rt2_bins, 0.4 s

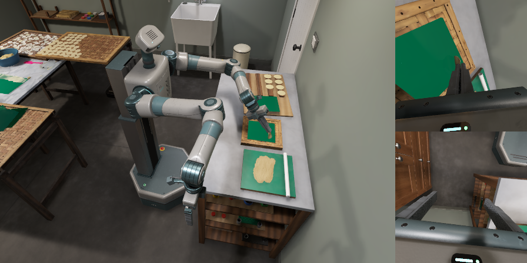R 495 -637 1049, 0 0 -100, 0 100 0, 128. L 785 14 933, 65 -18 -74, 71 -20 67, 2. Base. Camera 637 -1054 1971, -19 66 -72, 96 26 -1

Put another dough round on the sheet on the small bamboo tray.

0 128 128 128 128 128 128 0 116 132 115 128 129 128 247 128 128 128
